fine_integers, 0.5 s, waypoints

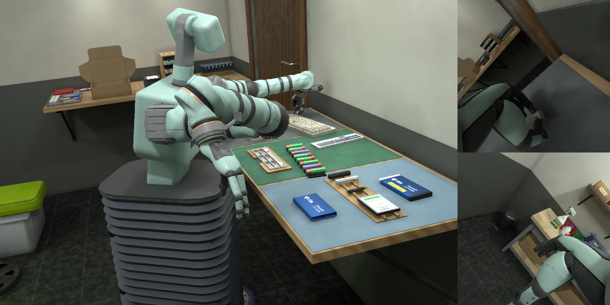R 380 -589 1053, 0 0 -100, 60 -80 0, 81, tips 13 -10 103, 18 89 104, 3 90 105. L 352 773 834, 0 0 -100, 63 -78 0, 5, tips 15 -25 91, 15 -49 92, 6 -37 57. Base. Camera 582 -1276 1413, -26 90 -35, 96 25 -9
37957,-58923,105277,29809,9869,26,8060,1266,-1035,10330,1780,8900,10427,341,8964,10528,35208,77313,83447,29608,10467,46,490,1463,-2538,9075,1517,-4917,9155,560,-3659,5654,0,0,0

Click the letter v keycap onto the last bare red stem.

37967,-58967,105242,29817,9871,40,8060,1258,-1031,10331,1785,8896,10429,337,8960,10529,35237,76319,87282,30658,6746,30,0,1476,-2928,8855,1533,-4527,8969,560,-3661,5518,2,-11,0
